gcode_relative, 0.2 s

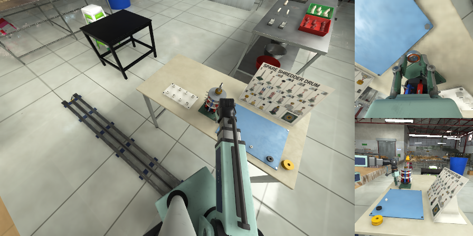R 450 404 48, 21 0 -98, -90 39 -19, 34. Base. Camera -10 226 783, 26 42 -87, 85 -53 0

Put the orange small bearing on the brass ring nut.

G91 G1 X-13.0 Y-1.5 Z48.4 A2.3 B0.9 C0.0 S0.2
